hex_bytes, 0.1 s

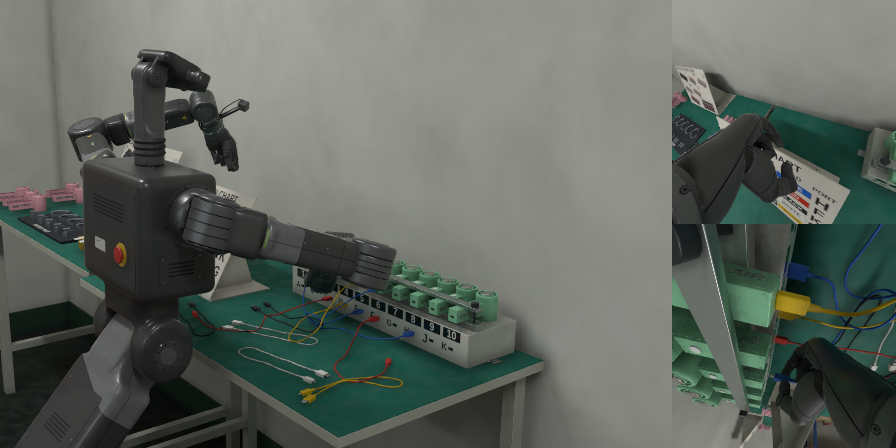R -32 669 2141, -24 7 97, -12 99 -10, 0, tips 15 37 106, 19 55 109, 6 45 62, -11 43 56, -22 42 51. L -273 454 2360, 27 95 -12, -4 -11 -99, 14, tips 17 -27 107, 17 -67 108, 6 -44 74, -10 -41 66, -22 -39 60. Base. Camera 776, 0 25 97, 100 -1 0

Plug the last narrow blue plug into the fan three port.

8067FD7FF80B7C5809FFF800800800800800800800800800800800800800800800800800800800800800DB7800800800800800800800800800800800800800800800800800800
